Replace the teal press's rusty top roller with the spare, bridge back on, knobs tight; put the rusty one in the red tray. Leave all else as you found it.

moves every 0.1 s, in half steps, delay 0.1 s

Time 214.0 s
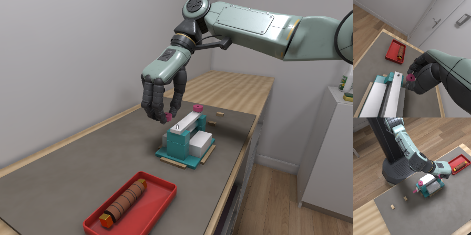C524 R495552368499600501440500420021t520535648i531576650m508575650r487551568e579500343

R528490478498430496500
R524496479497442497500
R517500484498458496500
R510502492499476498500
R505502496499488498500t501512497i499495499m499494498
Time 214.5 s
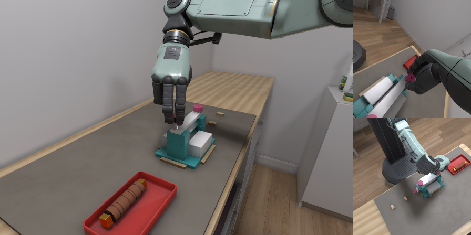C524 R501551363499600500484500401021t520535648i531576650m508575650r487551568e572488345

Rt500510497
Rt500509498i499496499
R502500499i499495499
Rm500495498
hold
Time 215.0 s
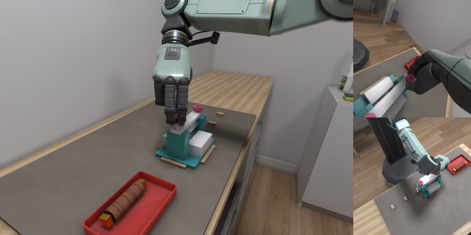C524 R501551363500600500487500401021t519535648i531576650m508575650r487551568e570486345

hold
R500502500
R500508500
R500512500
R500512500
R500510500500502500500
